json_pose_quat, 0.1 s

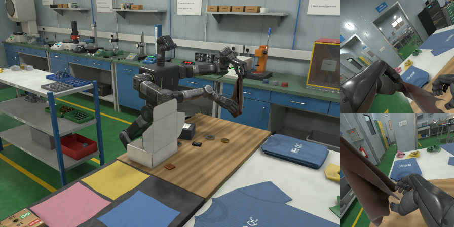R 577 113 1008, 9 75 -65, 99 -12 0, 38, tips 15 21 125, 21 73 125, 4 73 125, -13 74 121, -28 75 109. L 581 188 1202, 41 -11 -91, -88 22 -42, 0, tips 15 -39 125, 22 -52 126, 5 -52 126, -13 -47 121, -28 -49 110. Base. Camera 1434 -1524 1659, -61 70 -36, 75 66 1
{"right": {"position": [0.577, 0.113, 1.008], "rotation": [0.278, -0.680, -0.603, -0.312], "gripper": 0.038, "thumb": [0.015, 0.021, 0.125], "index": [0.021, 0.073, 0.125], "middle": [0.004, 0.073, 0.125], "ring": [-0.013, 0.074, 0.121], "little": [-0.028, 0.075, 0.109]}, "left": {"position": [0.581, 0.188, 1.202], "rotation": [0.130, -0.599, 0.771, -0.172], "gripper": 0.000, "thumb": [0.015, -0.039, 0.125], "index": [0.022, -0.052, 0.126], "middle": [0.005, -0.052, 0.126], "ring": [-0.013, -0.047, 0.121], "little": [-0.028, -0.049, 0.110]}, "base": [0.000, 0.000, 0.000]}

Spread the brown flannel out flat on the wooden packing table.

{"right": {"position": [0.577, 0.122, 1.007], "rotation": [0.279, -0.680, -0.600, -0.317], "gripper": 0.037, "thumb": [0.015, 0.020, 0.125], "little": [-0.027, 0.075, 0.109]}, "left": {"thumb": [0.018, -0.067, 0.112], "index": [0.020, -0.036, 0.119], "middle": [0.005, -0.044, 0.122]}}
